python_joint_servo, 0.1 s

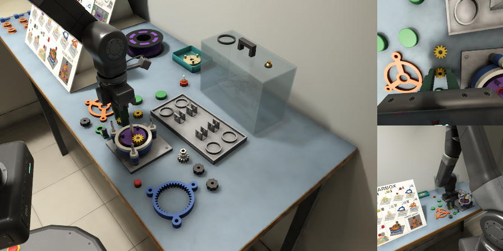R joints -27 36 110 0 34 6, 420 111 14, 0 0 -100, 36 -93 0, 25. Torso joints 458. Base. Camera 407 -542 567, 22 70 -68, 95 -31 -1
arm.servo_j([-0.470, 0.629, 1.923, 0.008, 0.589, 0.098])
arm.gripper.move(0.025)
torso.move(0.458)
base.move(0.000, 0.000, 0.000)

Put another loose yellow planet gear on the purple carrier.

arm.servo_j([-0.470, 0.612, 1.922, 0.008, 0.607, 0.098])
arm.gripper.move(0.000)
